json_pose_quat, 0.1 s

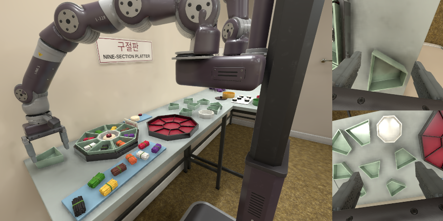R 284 -307 274, 0 1 -100, 0 100 1, 94. L 477 493 62, 0 1 -100, -2 100 1, 90. Base. Camera -162 579 372, 61 -72 -33, -77 -63 -4
{"right": {"position": [0.284, -0.307, 0.274], "rotation": [0.001, 0.000, -1.000, -0.004], "gripper": 0.094}, "left": {"position": [0.477, 0.493, 0.062], "rotation": [0.000, -0.008, 1.000, 0.005], "gripper": 0.090}, "base": [0.000, 0.000, 0.000]}

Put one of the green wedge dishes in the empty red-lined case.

{"right": {"position": [0.286, -0.296, 0.276], "rotation": [0.001, 0.000, -1.000, 0.002]}, "left": {"position": [0.478, 0.502, 0.056], "rotation": [0.000, -0.009, 1.000, 0.000]}, "base": [0.003, 0.024, -0.001]}
